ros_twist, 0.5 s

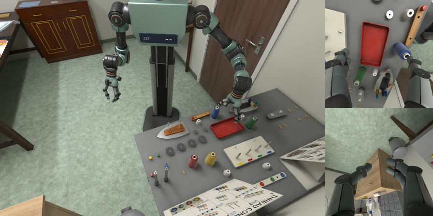R 391 -276 189, 39 -11 -91, 36 93 5, 32, tips 0 -25 145, 12 24 147, -12 24 147. L 416 457 161, 0 0 -100, -82 -57 0, 126, tips 0 75 145, 12 -74 146, -12 -74 146. Base. Camera 1082 122 942, -65 -7 -76, -10 100 0

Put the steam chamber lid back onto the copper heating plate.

right_twist: {linear: {x: 0.000, y: 0.001, z: 0.000}, angular: {x: 0.00, y: 0.00, z: 0.00}}
right_gripper: {position: 0.032}
right_thumb: {thumb_x: 0.000, thumb_y: 0.000, thumb_z: 0.000}
right_index: {index_x: 0.000, index_y: 0.000, index_z: 0.000}
right_middle: {middle_x: 0.000, middle_y: 0.000, middle_z: 0.000}
left_twist: {linear: {x: 0.000, y: 0.001, z: 0.000}, angular: {x: 0.00, y: 0.00, z: 0.00}}
left_gripper: {position: 0.126}
left_thumb: {thumb_x: 0.000, thumb_y: 0.000, thumb_z: 0.000}
left_index: {index_x: 0.000, index_y: 0.000, index_z: 0.000}
left_middle: {middle_x: 0.000, middle_y: 0.000, middle_z: 0.000}
cmd_vel: {linear: {x: -0.033, y: 0.268}, angular: {z: 0.157}}
